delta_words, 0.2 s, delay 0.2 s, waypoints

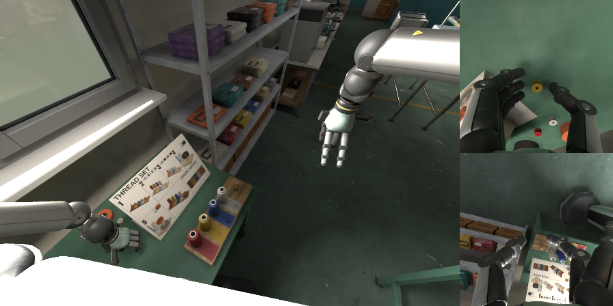R 336 426 426, 1 100 3, -16 3 -99, 34, tips 0 -27 145, 23 103 129, 0 25 147, -23 102 130. L -423 791 177, 0 100 0, -94 0 -34, 40, tips 0 30 145, 23 -28 147, 0 -28 146, -23 -27 147. Base. Camera 1648, 0 75 66, 100 0 0

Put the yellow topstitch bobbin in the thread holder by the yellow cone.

R right 0 tipaway 0 open 1t500500500i500499500m500500500r500501499 L left 14 down 21 away 25 tipaway 0 open 1t500501500i500500500m500500500r500500499 B500500500
